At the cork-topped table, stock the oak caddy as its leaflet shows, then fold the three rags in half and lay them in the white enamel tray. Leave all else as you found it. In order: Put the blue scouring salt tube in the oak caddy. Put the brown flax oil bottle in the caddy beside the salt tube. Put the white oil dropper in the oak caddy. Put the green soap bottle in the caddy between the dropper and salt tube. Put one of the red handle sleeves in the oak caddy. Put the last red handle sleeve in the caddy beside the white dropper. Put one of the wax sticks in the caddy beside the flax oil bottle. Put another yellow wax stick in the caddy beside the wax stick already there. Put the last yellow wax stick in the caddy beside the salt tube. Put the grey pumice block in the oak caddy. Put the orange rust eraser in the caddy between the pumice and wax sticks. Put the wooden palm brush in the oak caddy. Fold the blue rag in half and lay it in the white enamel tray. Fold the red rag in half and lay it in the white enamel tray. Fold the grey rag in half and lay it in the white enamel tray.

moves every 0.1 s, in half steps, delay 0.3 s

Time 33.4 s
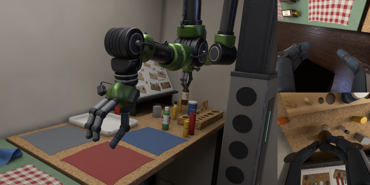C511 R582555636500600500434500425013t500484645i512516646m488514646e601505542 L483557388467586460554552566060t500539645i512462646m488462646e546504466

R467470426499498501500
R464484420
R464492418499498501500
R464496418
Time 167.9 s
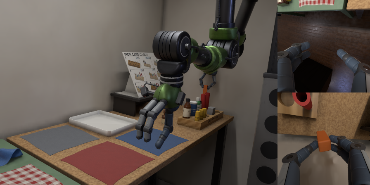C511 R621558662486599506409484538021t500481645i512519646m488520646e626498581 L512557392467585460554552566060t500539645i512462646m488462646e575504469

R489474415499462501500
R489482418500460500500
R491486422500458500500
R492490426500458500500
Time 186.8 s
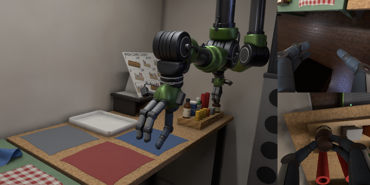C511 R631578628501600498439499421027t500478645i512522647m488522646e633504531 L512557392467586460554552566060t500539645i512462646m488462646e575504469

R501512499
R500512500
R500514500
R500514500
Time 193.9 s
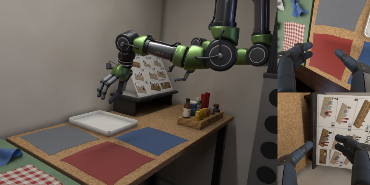C511 R556541615432558545449418527049t500466646i512533646m488532646e644503531 L473554491454586479546544577050t500534646i512467646m488467646e569505454

R492506446472536514500 L549500578511500492500
R496508445470534512500 L550502577510500490500
R499510442470534510500 L554502575510500490500
R503512441469534508500 L556500574510500490500
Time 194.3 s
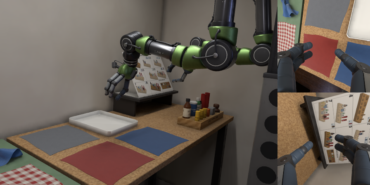C511 R553542607436558550464420548049t500466646i512533646m488532646e647503530 L480554505457589484547538580050t500534646i512467646m488467646e568505454

R506514438467534507500 L560500570510500490500
R510514436467534507500 L563500567509500489500
R513516434467532504500 L564500566509500489500
R518518432467532501500 L567500563507500487500
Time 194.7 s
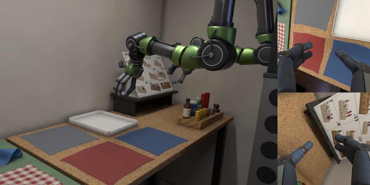C511 R553544596444565552482430569049t500466646i512533646m488532646e651502530 L489554519462592489549530582050t500534646i512467646m488467646e567505454

R520518429467532501500 L570500560507500487500
R523518429467534498500 L572500559507500487500
R528518428466532497500 L573500557507500487500
R529518427466532494500 L574500553506500489500
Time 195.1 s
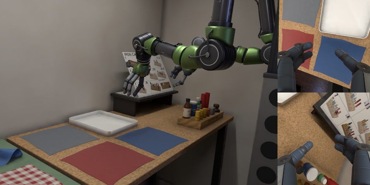C511 R555547587452572549495442581049t500466646i512533646m488532646e656501530 L499555529467594492550525583050t500534646i512467646m488467646e566505455

R533518425466532494500 L577500550504500487500
R535518424468532493500 L579500549506500486500
R539516423466532491500 L580500545504500484500
R542514423466530488500 L583500542504500484500
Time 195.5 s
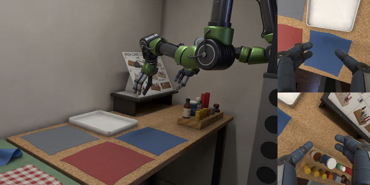C511 R560550575462582543511457590049t500466646i512533646m488532646e661499531 L510555538474596495552519584050t500534646i512467646m488467646e565505456

R545512423466530488500 L583498539503500486500
R546512421466530486500 L586498536503500486500
R549510421466530486500 L586498533502500484500
R549508421466530483500 L587498532503500483500
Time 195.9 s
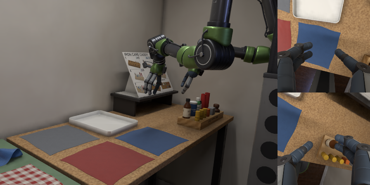C511 R566553563474591533525474593049t500466646i512533646m488532646e667497532 L524555546481598497553513584050t500534646i512467646m488467646e564505457

R552506424468528481500 L587498529503500483500
R552504424468528481500 L586498525502500484500
R549502433472524483500 L578498519500500486500
R540500444476520484500 L565498515500500489500
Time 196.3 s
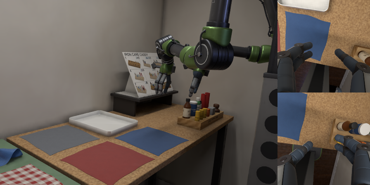C511 R574555550487597519540488591049t500466646i512533646m488532646e672495534 L538555552490599498553507584050t500534646i512467646m488467646e564505458

R530498459483514489500 L548498509500500492500
R520498472489510491500 L532498505500500494500
L517498503
L508498500500500497500
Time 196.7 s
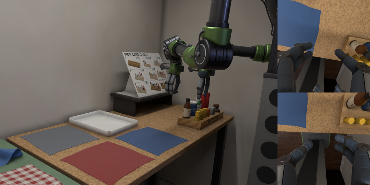C511 R583555539499600504552497586049t500466646i512533646m488532646e677493536 L551555556497600498554503584050t500534646i512467646m488467646e564505459

R501500496
hold
hold
hold
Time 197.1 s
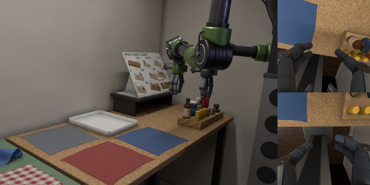C511 R584555537501600501554499584049t500466646i512533646m488532646e677493536 L553555556499600498554502584050t500534646i512467646m488467646e564505459

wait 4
B501503499
B504511496
B508523492
B512536488
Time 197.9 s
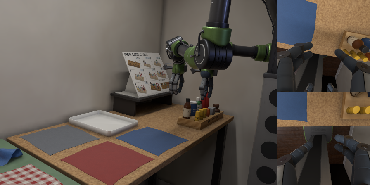C511 R584555537501600501554499584049t500466646i512533646m488532646e677493536 L553555556499600498554502584050t500534646i512467646m488467646e564505459

B515547484
B518554481
B521559479
L500500500 B522561479
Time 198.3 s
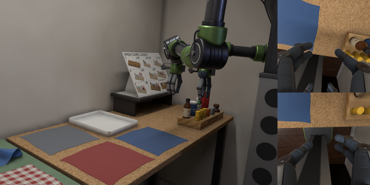C511 R577555532501600501556499583049t500466646i512533646m488532646e667493527 L546555552498600498556503583050t500534646i512467646m488467646e551505452

B521561479
B519557480
B517551482
B515542485
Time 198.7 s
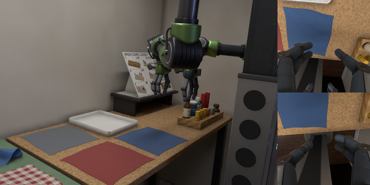C511 R556555518501600501561498579049t500466646i512533646m488532646e646493508 L527555540499600498561502579050t500534646i512467646m488467646e526505441

B511532488
B507520493
hold
hold
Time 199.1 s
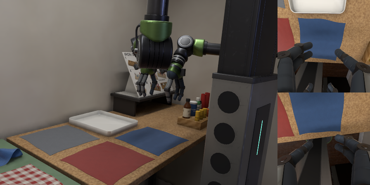C511 R539555509502600501565498576049t500466646i512533646m488532646e631493495 L511555532499600498565502576050t500534646i512467646m488467646e508505435

hold
hold
hold
hold
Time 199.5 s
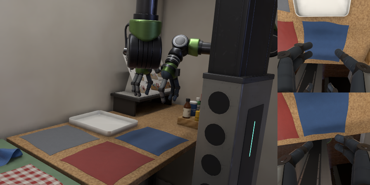C511 R537555508501600501565499576049t500466646i512533646m488532646e630492494 L509555532499600498566502575050t500534646i512467646m488467646e506505434

hold
hold
hold
hold
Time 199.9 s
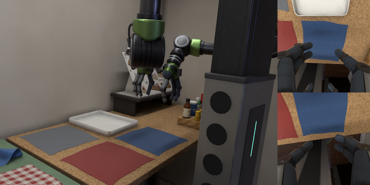C511 R537555508501600501565499576049t500466646i512533646m488532646e629493494 L510555532499600498566502575050t500534646i512467646m488467646e506505434

L503500500
R500508497e500508500 L500508497e500508500
R499522499e500522500 L499522499e500522500
R499538499e500538500 L497538497e500538500
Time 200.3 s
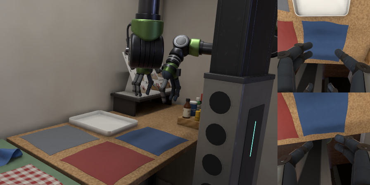C511 R537555508501600501565499576049t500466646i512533646m488532646e629493494 L510555532499600498566502575050t500534646i512467646m488467646e506505434

R499554499e500550500 L499554499e500548500
R501564499e500554500 L501564499e500554500
R501564499e500556500 L501564499e500556500
R501558499e500556500 L501558499e500556500
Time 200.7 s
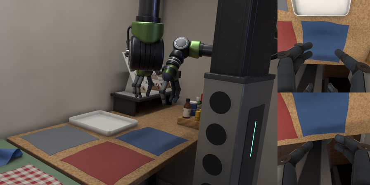C511 R537559508501600501565499576049t500466646i512533646m488532646e629497494 L509559532499600498566502575050t500534646i512467646m488467646e506510434

R500554497e500556500 L500554497e500556500
R500556497e500556500 L500556497e500556500
R499556499e500556500 L500554497e500556500
R500556500e500556500 L500556497e500556500
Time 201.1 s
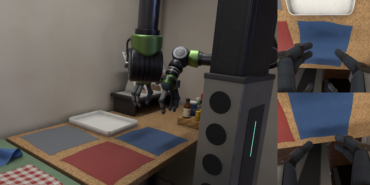C511 R537569508501600501565499576049t500466646i512533646m488532646e629506494 L510569532499600498566502575050t500534646i512467646m488467646e506519434

R500554500e500556500 L500554500e500556500
R501554499e500556500 L500556500e500556500
R500550497e500556500 L500552500e500556500
R500542497e501556501 L500542497e500556500
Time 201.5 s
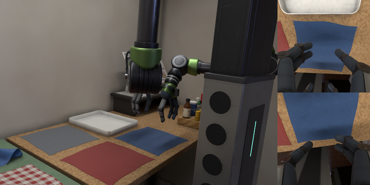C511 R537580508501600501565499576049t500466646i512533646m488532646e629516494 L509579532499600498566502575050t500534646i512467646m488467646e506528434

R499526499e500540500 L500526497e500540500
hold
hold
R501502499
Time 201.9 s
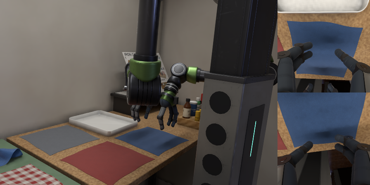C511 R537587508501600501565499576049t500466646i512533646m488532646e629524494 L509587532499600498566502575050t500534646i512467646m488467646e506537434

hold
hold
hold
R499504499 L500502500
R499508499 L500508500
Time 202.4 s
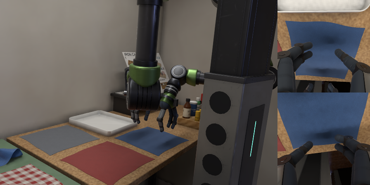C511 R537588508501600501565499576049t500466646i512533646m488532646e629525494 L509587532499600498566502575050t500534646i512467646m488467646e506538434

R500516497 L501516499
R500524497 L500526497
R500536497 L500536497
R499544499 L500546497
R499550499501502501500 L501550499
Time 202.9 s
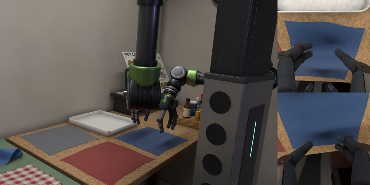C511 R537589508501600501565499576049t500466646i512533646m488532646e629525494 L510589532499600498566502576050t500534646i512467646m488467646e506538434

R499550496 L501552499
R499546496 L501546499
R500538497 L500540497
R500528497 L500528497
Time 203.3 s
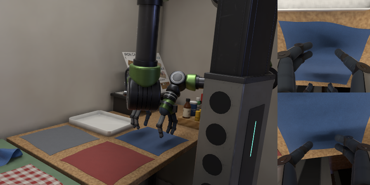C511 R537596508501600501566498575049t500466646i512533646m488532646e629526495 L510596532499600498566502575050t500534646i512467646m488467646e506538434

R500518497 L500518497503502500500
R500510497
L500504500
L500502500500500500500
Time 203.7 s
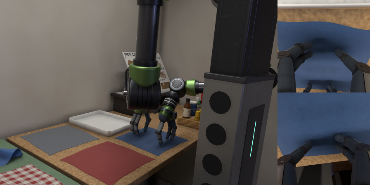C511 R537602508501600501566498575049t500466646i512533646m488532646e628526496 L510602532499600498566502575050t500534646i512467646m488467646e506538434

hold
hold
hold
R500502500
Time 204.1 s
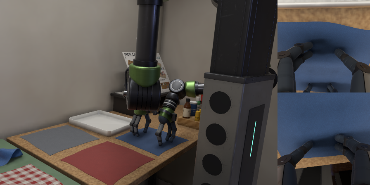C511 R537603508501600501566499575049t500466646i512533646m488532646e628526496 L510603532499600499566502575050t500534645i512467646m488467646e506538434

R500504500 L500504497
R500506500
hold
Rt500499500 L499506499
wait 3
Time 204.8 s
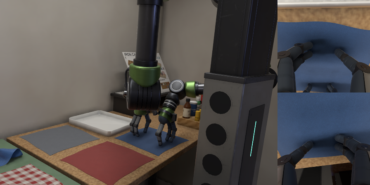C511 R537604508500600501566499575049t500467645i512533646m488533646e628526495 L510603532499600499566501575050t500534645i512467646m488467646e506538434

Rm500501500
Rm500500501
Rt500504500i500497500m500497500 Lt500496500i500502500m500502500
Rt500508499i500494499m500493499 Lt500499500
Rt500511498i500491499m500491499 Lt500495500i500503500m500503500
Lt500490498i500507499m500506499
Rt500506499i500496500 L500506497t500488498i500508499m500508499
Rt500502500 Lt500488498i500508499m500508499
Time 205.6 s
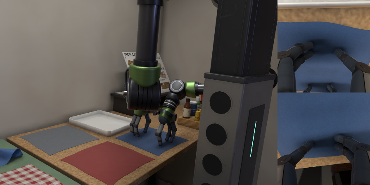C511 R536604508500600501566499575044t500469645i512529646m488530646e628526496 L510603532499600499566501575048t500533645i512468646m488468646e506538434

Rt500499501i500501500m500498500
Rt500496502i500503501m500501501 L499506496t500496500
R500504497t500493502i500505501m500503501 Li500502500m500502500
Lt500500501
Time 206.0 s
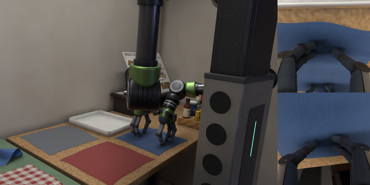C511 R537604508501600501566498575032t500476644i512525646m488527646e628526496 L510604532499600499566501575032t500524644i512475645m488475645e506538434

Rt500491501 Lt500501501i500500501m500500501
Rt500491502i500503501m500503501
Rt500491502 Lt500502501
Rt500493502i500502501m500502501
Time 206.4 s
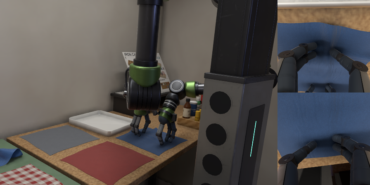C511 R537604508501600501566499575036t500474644i512528646m488528646e628526496 L510604532499600499566501575029t500522644i512476646m488476646e506538434

R500504500 Lt500503501i500499500m500499500
Ri500501500m500501500 L500506497t500505501i500497500m500497500
Rt500493501 Lt500506501i500496500m500496500
L500504497t500507502i500496501m500496501
R500504497 Lt500508502i500496501m500496501
Rt500496501 L500506497t500507502i500498501m500498501
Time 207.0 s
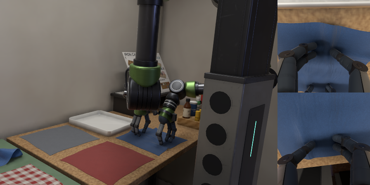C511 R537603508500600501566499575039t500472645i512528647m488528647e628526495 L510604532499600499566501575030t500523644i512475646m488475646e506538434

Rt500504499i500496499m500496499 Lt500507502m500499501
Rt500510498i500492498m500492498 L500506497t500508502
Rt500514496i500488497m500488497
R501504501 Lt500509502
Rt500506499i500495500m500495500 L501504499
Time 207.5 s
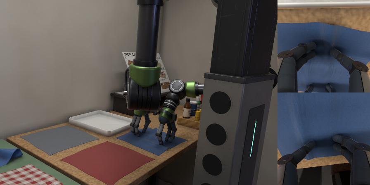C511 R537604508500600501566499575037t500473645i512527646m488527646e628526496 L510604532499600499566501575033t500524645i512474646m488474646e506538434

R500502500t500489504i500508503m500508503 Lt500509502i500499501
R500502500 L501506499t500509502
R500500500t500489503i500510502m500510502 L500500500500500500500t500509502
Rt500490503i500509502m500509502
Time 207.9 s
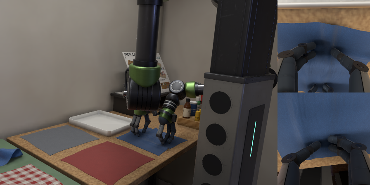C511 R537604508501600501566499575015t500485642i512517644m488517644e628526496 L510603531499600499566501575034t500525645i512474647m488474647e506538434

Rt500490502i500508501
Rt500490502i500506501m500506501 Lm500501500
Rt500490502 Lt500505501i500501500
Li500501499
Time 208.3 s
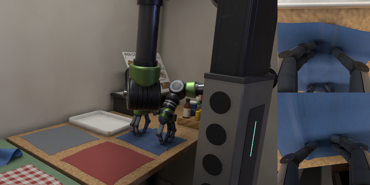C511 R537604508501600501566499575031t500477645i512526647m488526647e628526496 L509603531499600499566501575039t500529646i512473647m488473647e506538434

Ri500502501m500502501 Lt500503500
Rt500497501i500501500m500501500
R500506497503500497500t500503499i500497499m500496499 L501504499t500502500
R500506497504500496500t500507498i500494498m500494498 L501506499501500499500
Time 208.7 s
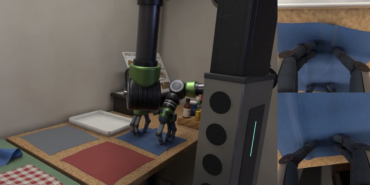C511 R537603508500600501566499575037t500474645i512529647m488529647e628526495 L509603532499600499566501575039t500530646i512474646m488474647e506538434

Rm500494499 Lt500501500
hold
Rt500496501i500501501m500502501 L500506500t500500501
R504506501t500497502m500502501 Lt500497500i500502500m500502500
Rt500501501i500500501m500499500 L501508499t500493498i500505499m500506498
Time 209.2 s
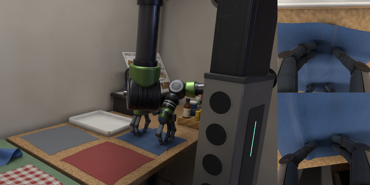C511 R536604507502600502566497575029t500477644i512524645m488523646e628527497 L509603532500600500566500575038t500530646i512474646m488474647e506538433

Rt500498501i500501500m500501500 Lt500486496i500510498m500512497
R503508500t500501500i500498500m500497500 Lt500484495i500511497m500515496
Rt500498501i500501500m500501500 Lt500485495i500511497m500516496
Rt500503499i500496499m500497499 Lt500491497i500508498m500514497
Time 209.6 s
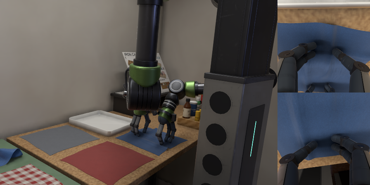C511 R536603507501600503566497575030t500477645i512525646m488524646e628526497 L510603532500600500566500575034t500526645i512477646m488474646e506538433

Rt500509498i500492498m500493498 L500504500t500497500i500503500m500506500
R504506501t500514496i500488497m500489497 L500504500t500502503i500500502m500501502
L500506500t500505503i500498502m500499502
Rm500494499 Lt500504503
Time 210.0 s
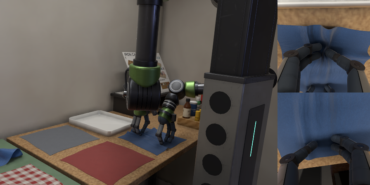C511 R536604507501600502566497575028t500477644i512523646m488523646e628527497 L510604531500600500566500575005t500510640i512489643m488489643e506538433

R500502500t500501501i500499501m500498501
R500504500t500498502i500501501m500500501 Lt500504502i500497502m500498502
R499506499t500496503i500502502m500501502
Lt500505502
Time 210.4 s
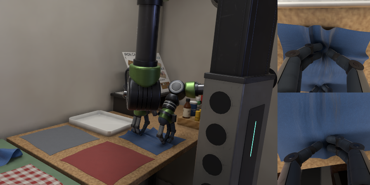C511 R537604508502600503566496575006t500490641i512513644m488513644e628527497 L510604532500600500566500575007t500513643i512489644m488489644e506538433

R500506500t500495503i500503502m500502502
R500506500t500494503i500504502m500503502 Lt500505502i500495502m500496502
Rt500491503i500506502m500505502 Lt500507502i500493502m500493502
R500504500t500489503i500507502m500507502 Lt500508502i500491502m500491502
Rt500488503i500507502 L499508499t500509502i500491502m500491502
Rt500487503i500507502m500508502 Lt500509502i500490502m500490502
Rt500487504i500507502m500507502 Lt500509503i500490502m500490502
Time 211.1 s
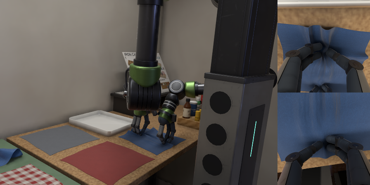C511 R537604508502600503566496575008t500489643i512514645m488514645e628527497 L510604532500600500566500575010t500514644i512487645m488487645e506538434

Rt500487504m500507502 Lt500509503i500490502m500490502
Rt500494503i500502501m500502501 L499506496t500505502i500496502m500496502
Rt500493503 Lt500499500i500502500m500501500
Rt500492503 L500508497t500495498i500505499m500505499
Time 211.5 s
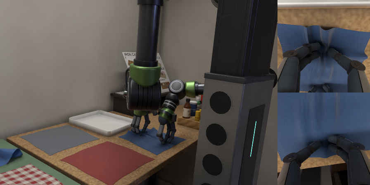C511 R537604508502600503566496575017t500484644i512519646m488519646e628526497 L510604532500600500566500575019t500518644i512482645m488482645e506538434

R499506499t500491503 Lt500492497i500507498m500507498
Rt500495502 Lt500491497i500508498m500508498
Rt500501500i500496499m500497499 Lt500489496i500511497m500511497
Rt500505498i500493498m500493498
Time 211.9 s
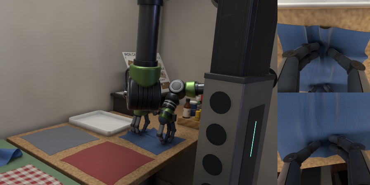C511 R537604508502600503566496575018t500484644i512519647m488519647e628526497 L509604532499600500566501575015t500515643i512483645m488483645e506538433

Rt500508497i500491497m500491497 Lt500496499i500508498m500506499
R500504500 L500506500t500501501i500503500m500503500
Rt500504499m500496499 Lt500503502i500500501m500501501
R500504500t500500501i500497500m500499501 Lt500504503i500498502m500500501
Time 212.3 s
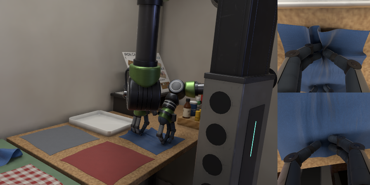C511 R537604508502600503566496575010t500488643i512516645m488514645e628527497 L509604531499600500566501575000t500507640i512490643m488489644e506538433

Rt500497502i500499501m500501501 Lt500505503i500497502m500499502
Rt500497502i500500501m500502501
R499506499t500497502 Lt500503502
Rt500496502i500501501 Li500497502m500499502
Rm500503501 Lt500504502i500496502m500498502
